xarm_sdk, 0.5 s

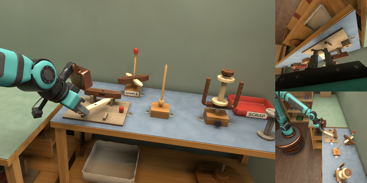R 591 -492 54, 43 -51 -74, 77 64 0, 21. Camera -91 -510 453, 88 -22 -43, -20 -98 8
arm.set_servo_cartesian([590.8, -492.0, 54.4, 179.9, 42.1, 130.0])
arm.set_gripper_position(161)

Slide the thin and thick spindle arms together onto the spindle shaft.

arm.set_servo_cartesian([579.7, -510.7, 55.1, 180.1, 42.6, 152.7])
arm.set_gripper_position(0)
